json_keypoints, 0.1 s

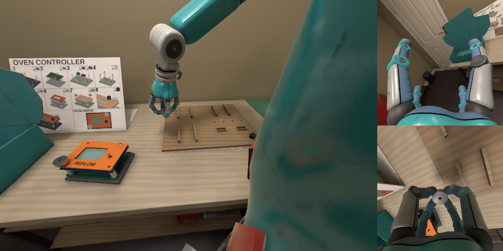R 427 -347 116, 24 -4 -97, -81 54 -22, 23, tips 0 -18 123, 18 0 122, 0 18 122, -19 0 122. L 344 406 368, 95 -30 -7, -29 -94 17, 126, tips 0 73 123, 73 0 123, 0 -73 123, -73 0 123. Base. Head -55 36. Camera 126 -72 343, 46 -66 -59, -82 -57 0
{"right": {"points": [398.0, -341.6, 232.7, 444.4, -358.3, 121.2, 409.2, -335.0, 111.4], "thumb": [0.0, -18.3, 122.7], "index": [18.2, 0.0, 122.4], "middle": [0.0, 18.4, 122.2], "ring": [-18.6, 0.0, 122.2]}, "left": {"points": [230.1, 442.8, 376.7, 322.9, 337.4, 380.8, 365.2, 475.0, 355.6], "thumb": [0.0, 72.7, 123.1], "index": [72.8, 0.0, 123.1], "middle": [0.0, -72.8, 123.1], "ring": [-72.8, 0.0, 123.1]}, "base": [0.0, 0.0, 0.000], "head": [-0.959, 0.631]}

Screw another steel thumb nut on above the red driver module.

{"right": {"points": [403.2, -316.2, 236.5, 445.6, -322.5, 123.5, 418.7, -314.6, 116.7], "thumb": [0.0, -7.8, 117.7], "index": [2.6, 0.0, 114.7], "middle": [0.0, 3.4, 114.7], "ring": [-4.1, 0.0, 114.7]}, "left": {"points": [230.3, 442.8, 376.6, 323.1, 337.4, 380.9, 365.5, 474.9, 355.6]}}
